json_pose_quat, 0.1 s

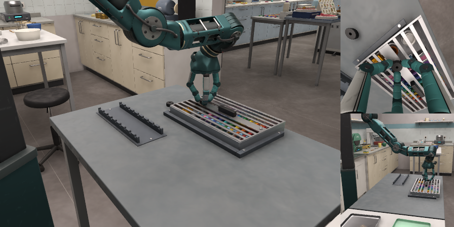R 493 -235 55, 0 0 -100, -11 -99 0, 25, tips 0 -21 153, 17 10 153, -18 10 152. Base. Camera -346 -496 402, 83 38 -42, 41 -91 -2
{"arm": {"position": [0.493, -0.235, 0.055], "rotation": [0.001, 0.999, -0.054, 0.002], "gripper": 0.025, "thumb": [0.000, -0.021, 0.153], "index": [0.017, 0.010, 0.153], "middle": [-0.018, 0.010, 0.152]}, "base": [0.000, 0.000, 0.000]}

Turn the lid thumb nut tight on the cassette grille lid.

{"arm": {"position": [0.493, -0.234, 0.056], "rotation": [-0.001, 0.997, -0.082, 0.000], "gripper": 0.008, "thumb": [0.000, -0.016, 0.151], "index": [0.012, 0.007, 0.150], "middle": [-0.013, 0.007, 0.149]}}
